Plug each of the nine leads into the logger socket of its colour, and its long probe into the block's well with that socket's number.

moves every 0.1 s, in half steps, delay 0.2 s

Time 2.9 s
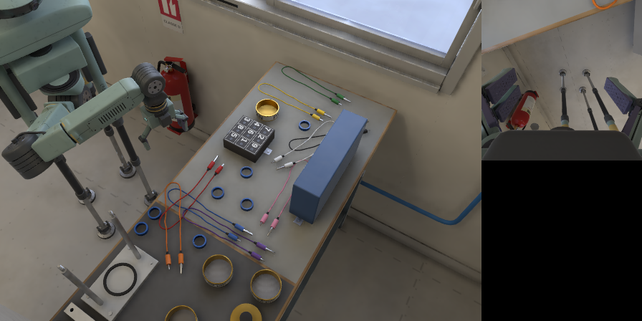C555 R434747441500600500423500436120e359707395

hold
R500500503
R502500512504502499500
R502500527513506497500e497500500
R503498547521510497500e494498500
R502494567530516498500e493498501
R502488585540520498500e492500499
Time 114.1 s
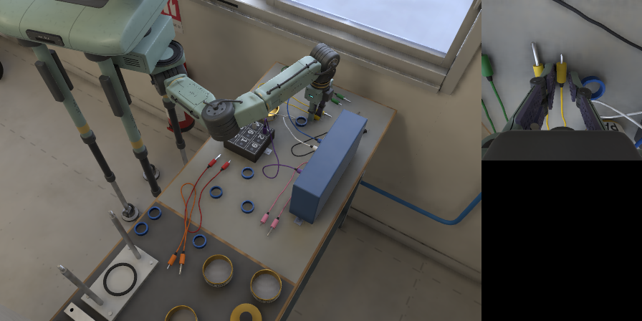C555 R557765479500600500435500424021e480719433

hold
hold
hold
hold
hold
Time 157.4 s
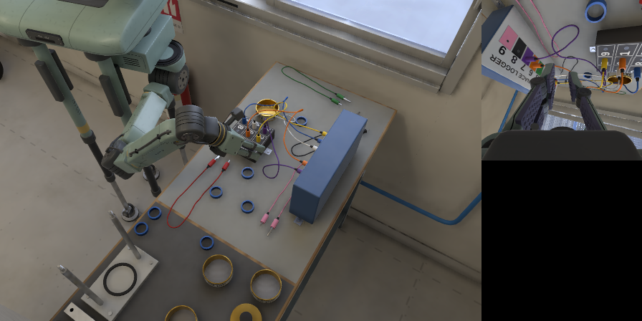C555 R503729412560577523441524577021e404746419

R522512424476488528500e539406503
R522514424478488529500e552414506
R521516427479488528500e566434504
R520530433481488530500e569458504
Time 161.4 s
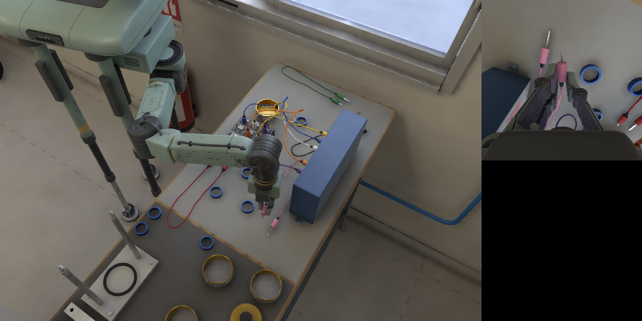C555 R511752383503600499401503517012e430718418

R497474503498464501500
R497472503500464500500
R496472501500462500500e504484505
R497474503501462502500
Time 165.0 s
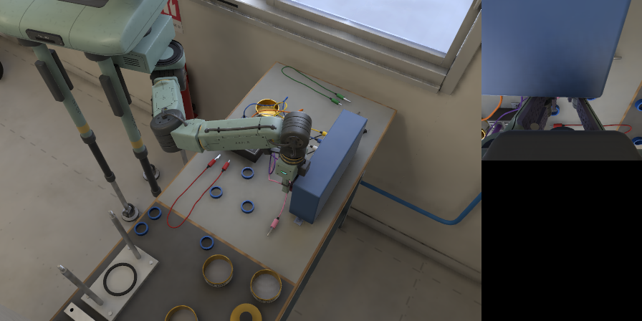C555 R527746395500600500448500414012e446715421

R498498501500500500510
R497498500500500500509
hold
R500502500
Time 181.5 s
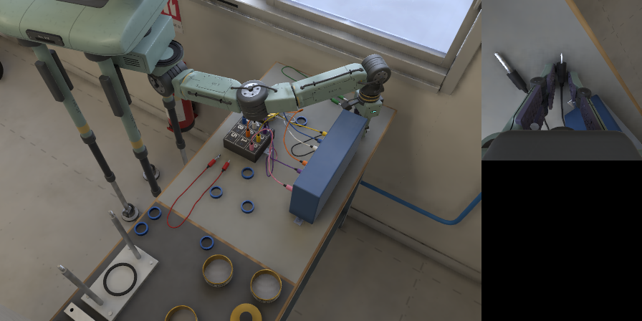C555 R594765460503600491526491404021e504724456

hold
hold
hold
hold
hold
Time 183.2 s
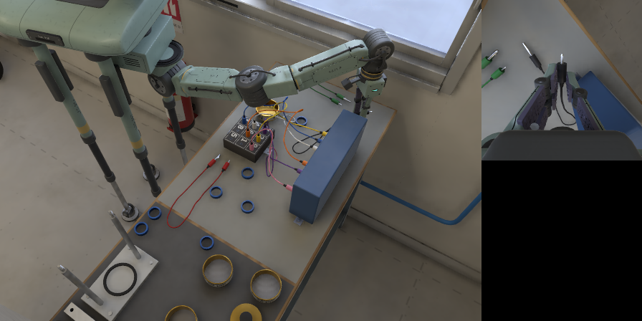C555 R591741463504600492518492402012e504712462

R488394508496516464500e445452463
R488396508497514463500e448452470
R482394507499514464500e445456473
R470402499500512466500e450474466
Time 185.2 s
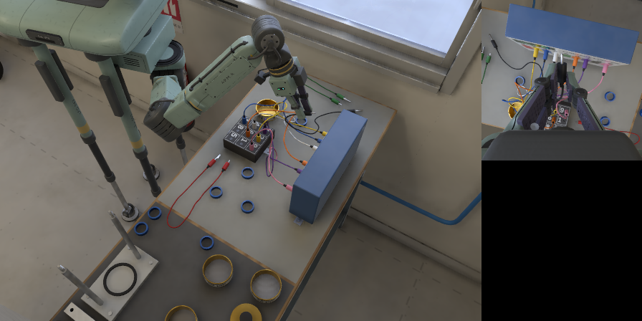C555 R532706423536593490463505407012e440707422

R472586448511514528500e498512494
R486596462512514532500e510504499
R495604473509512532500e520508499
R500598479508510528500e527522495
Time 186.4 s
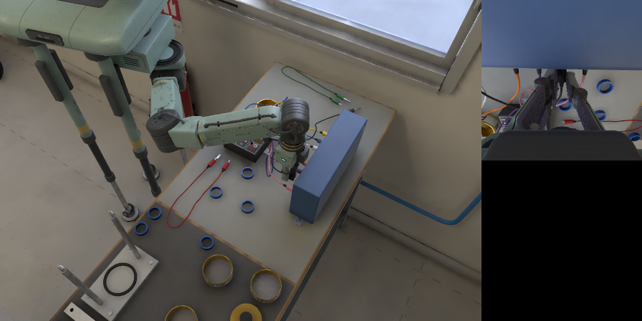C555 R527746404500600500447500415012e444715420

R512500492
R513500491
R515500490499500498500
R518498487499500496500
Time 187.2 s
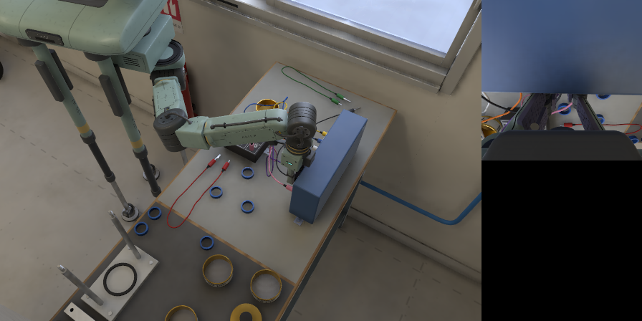C555 R532746401500600500448500415012e450715421

R506498495497502497500
R500498500499502498500
R498498501
hold
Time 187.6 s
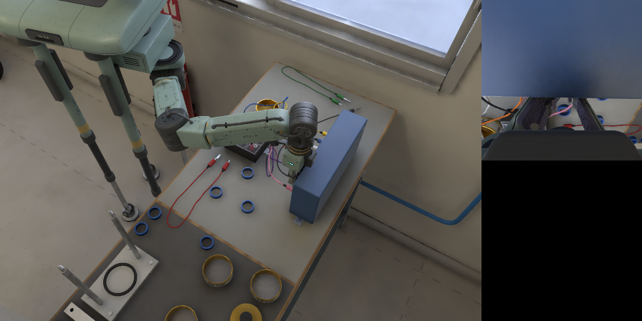C555 R532746401500600500447500415012e450715421

R499498498500500500500
hold
hold
R500498500500500500510
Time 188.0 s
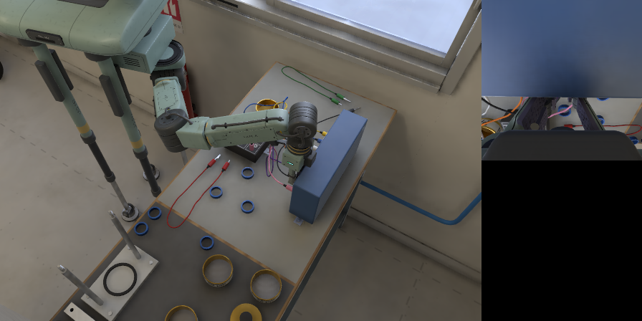C555 R532746401500600500447500415012e449715421

R500498500500500500509
hold
hold
R500496500
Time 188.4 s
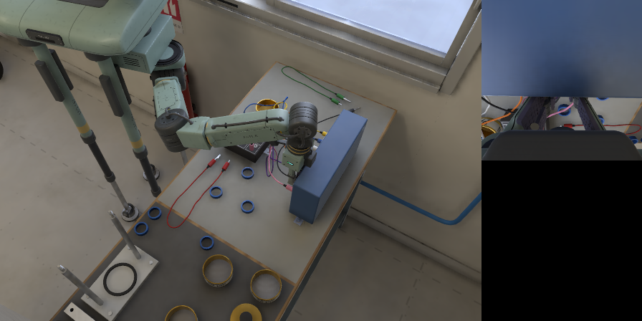C555 R532745401500600500447500415018e449715421

R500476500e504482507
R498452507500498500500e506470513
R496442538502490499500e499472511
R497448571503480497500e492478506
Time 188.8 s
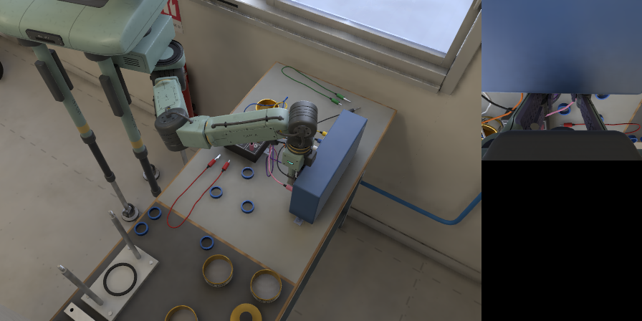C555 R532743401500600500447500415021e450714422

R516470586503474497500e505488506
R539490593503472497500e526496509
R555500598503472497500e544500512
R558502595503472497500e549502514
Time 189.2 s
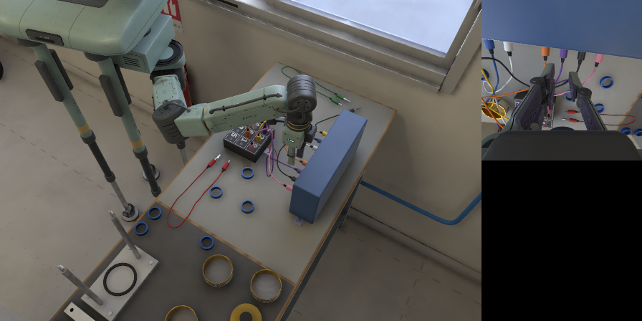C555 R532733414502600501458502409021e450709424

R554502591502472496500e553502516
R555502592502472496500e554502520
R555502592502472496500e556502523
R557502591503472495500e556502526
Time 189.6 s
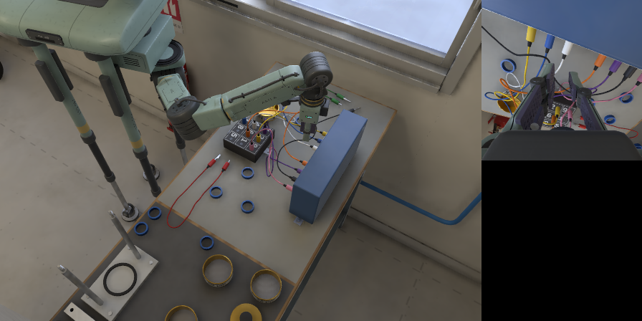C555 R544733435503600503479504402021e460709427

R555502590503474495500e557502530
R555504590502474496500e561502535
R562508589502472496500e566504541
R570516582502472496500e566506546
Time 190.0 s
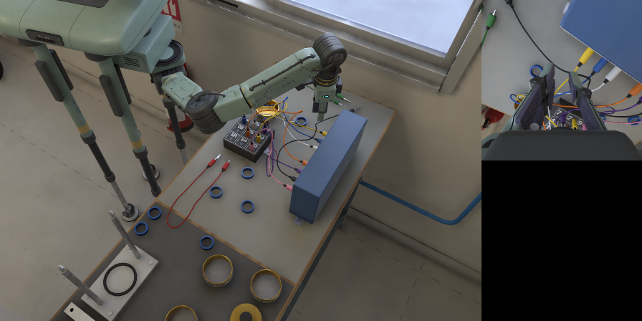C555 R557734455505600505500506400021e473709433

R577526569502472493500
R583534561502472493500
R584546552502472493500
R576554543500474494500
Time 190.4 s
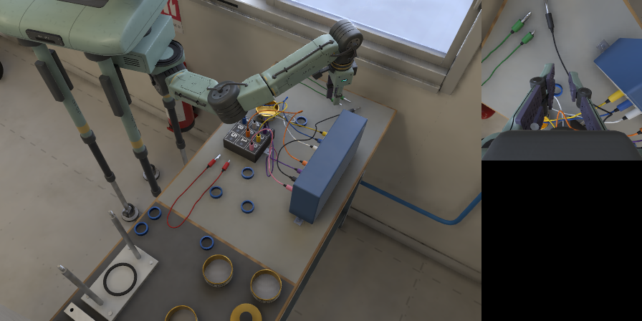C555 R574738474507599508524506403021e491712446

R547564521500480494500
R518568503499488496500e504532489
R503546495
hold
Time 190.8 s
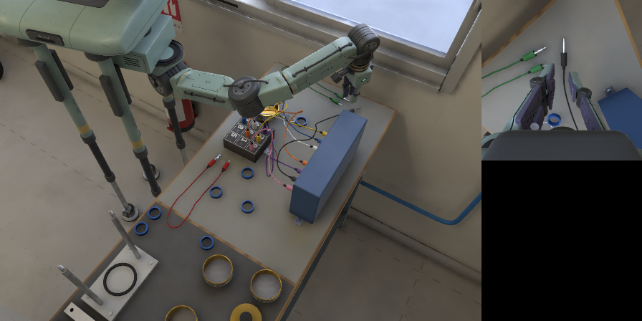C555 R586748482508599510539506408021e499717452

R499500498
hold
hold
hold
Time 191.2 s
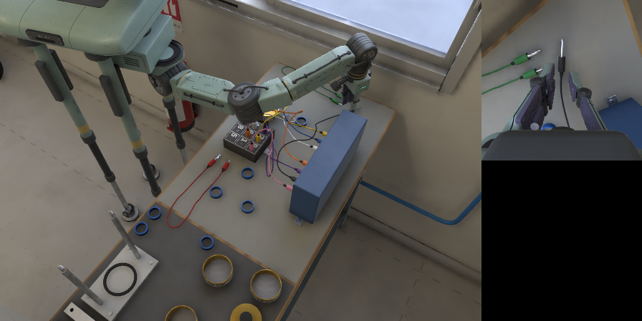C555 R587754481509599510541505409021e498720450

R500524503500502500500
R501546504500504500500
R501552502
R498542501
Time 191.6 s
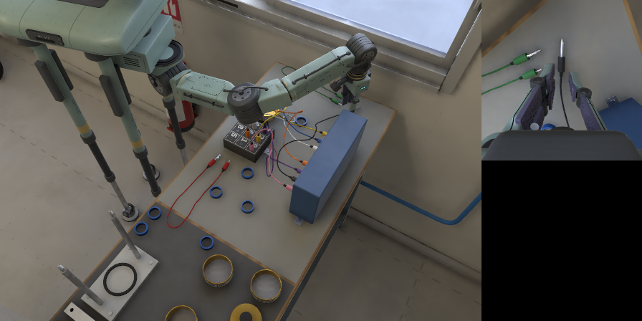C555 R587756481509599510540505409021e498721449

R498526501
R500512500
R500504500
R500502500501502502479e497496500
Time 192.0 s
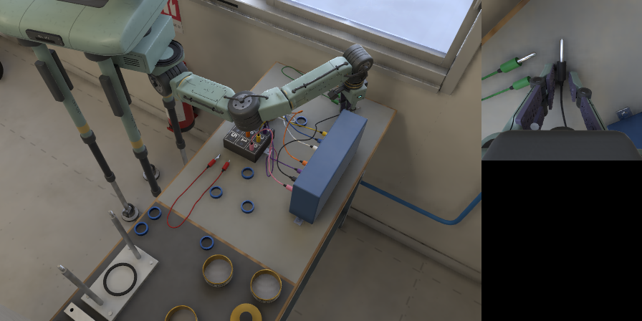C555 R587765482509599510539505408021e498726447

Re497496500
R500504500500500500500
hold
hold
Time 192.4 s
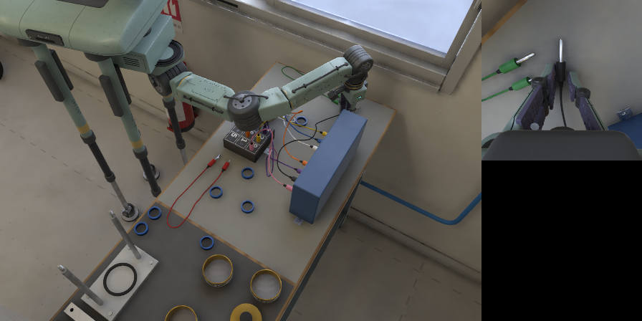C555 R587765482509599510538506408016e498726447

hold
hold
hold
hold
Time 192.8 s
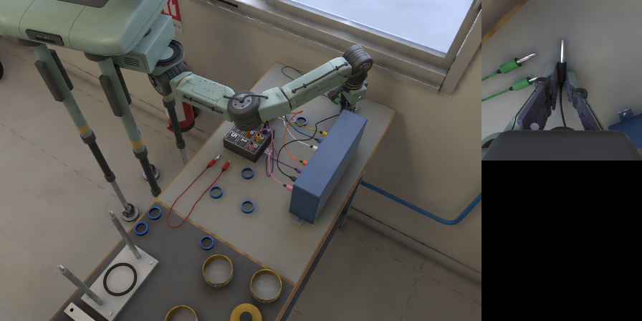C555 R586765482509599510539505408013e498726447

hold
hold
Re506518500
Re508532501
R500490500
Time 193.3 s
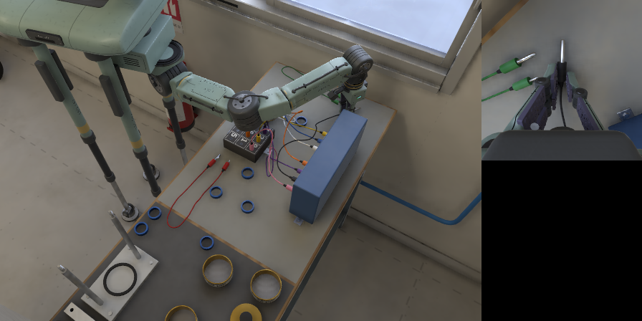C555 R586765482509599510539505408012e498726447

R496460501
R487432500503508497500
R477426498508524494500e477468483
R471434496512538490500e459476464
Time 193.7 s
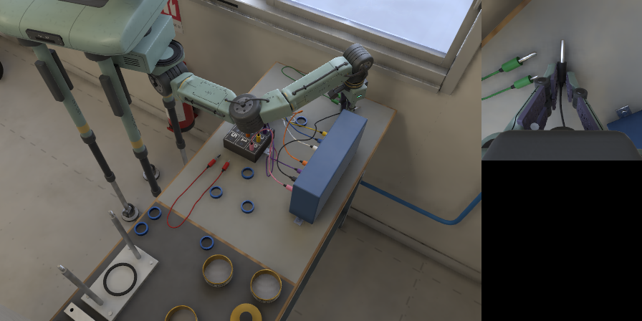C555 R586762482510599510539505408012e499728448

R465440493517544489500e452484456
R461442491519546489500e448490455
R458444488521544490500e447494456
R457446487522544492500e447496459
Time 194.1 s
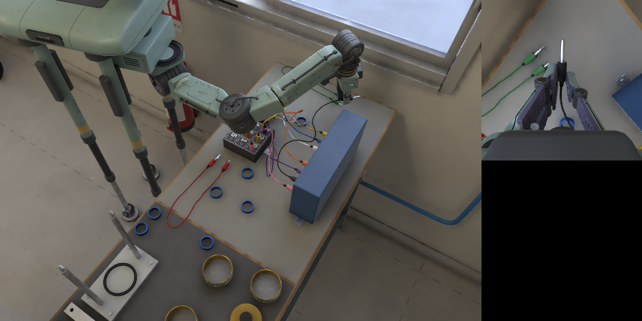C555 R580747481520597514515511402012e491723441

R458446488525544492500e448496463
R457446489525544492500e443498464
R456448488526542494500e443498467
R453450488527542495500
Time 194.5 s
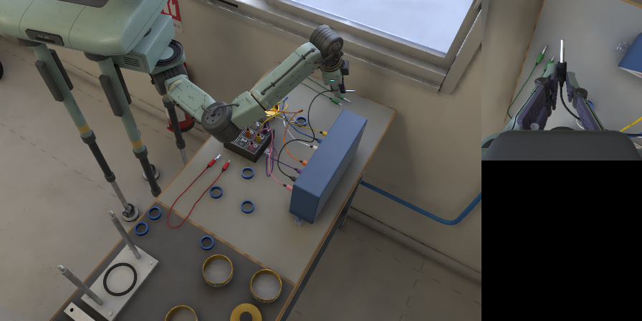C555 R571735479533592521483528405012e479721432

R449454486529540494500
R446460483530540495500
R442466481533538496500
R441474480533536496500
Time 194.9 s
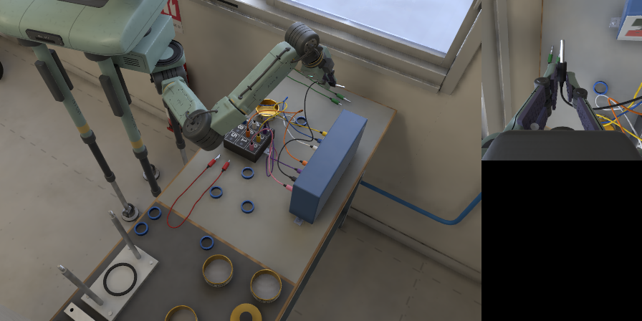C555 R560724476545585526458547422012e466722425

R437482478534536497500e421530472
R437488478536536499500e420534477
R435492476536536499500e418538481
R435494476538534499500e419546485
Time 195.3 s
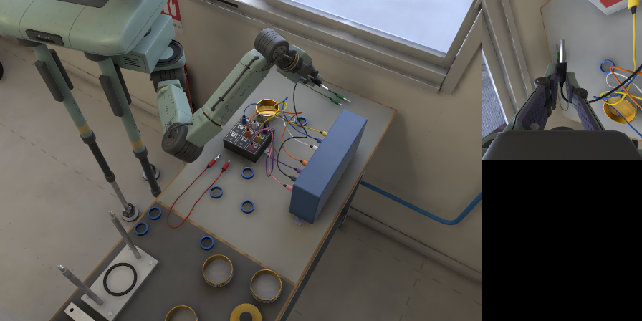C555 R547718471557576532441564451012e450727418

R435494476538530499500
R434494478540530500500
R434496478541530499500
R434498478543528501500
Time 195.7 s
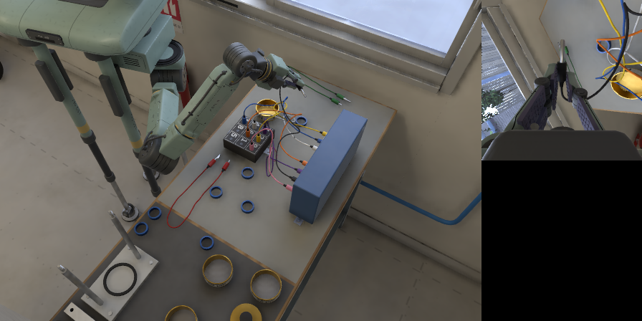C555 R533716466567565536434574487012e432737415

R435500479543524501500e424558512
R432500479544524502500
R432502479544522502500
R433504480544520502500
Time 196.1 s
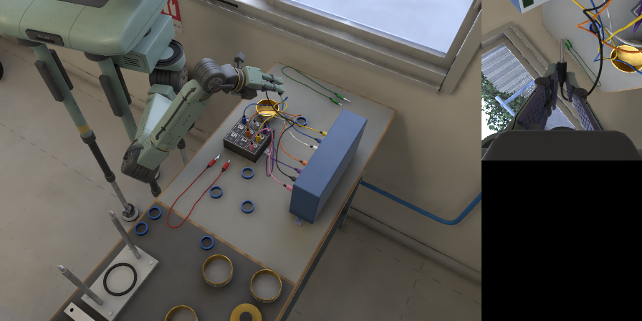C555 R517715461576551540436571529012e411753417

R435506482545520501500
R432504482547518502500
R432504482547516502500
R435510482547514502500e443562551
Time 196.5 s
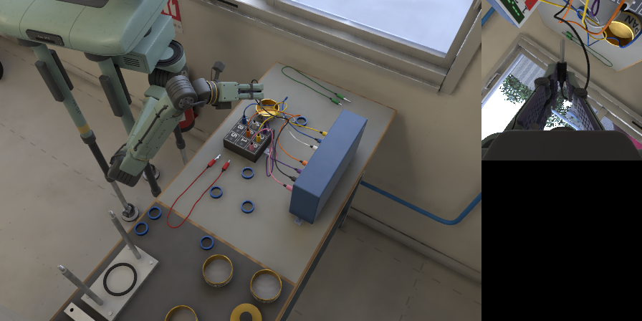C555 R504716457582539542442558558012e401764423

R438518482548514504500e451568557
R442530484549512505500e464578562
R454546486548510504500e477588569
R472562492542506503500e491594573
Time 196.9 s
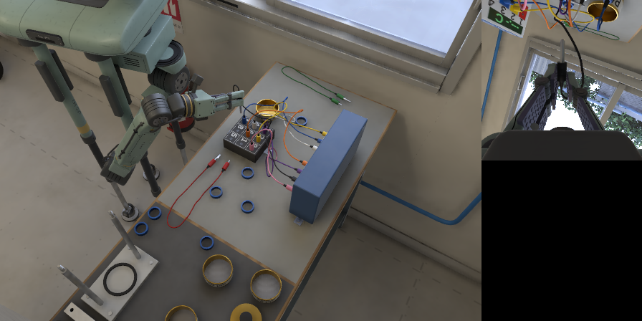C555 R489718453586525544450532581012e389779434

R490580498528504502500
R510586505513502502500
R529574515
R534546518
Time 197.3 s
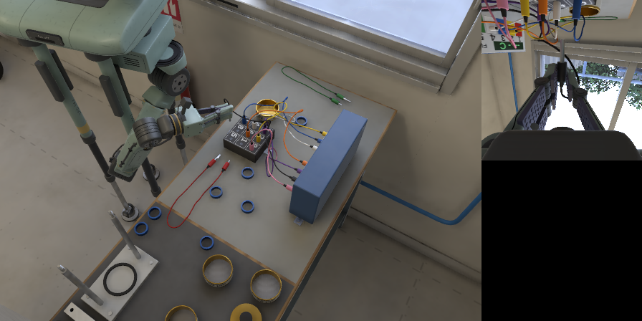C555 R482731451589513545455505589012e387800450

R520522512498500501500
hold
hold
hold
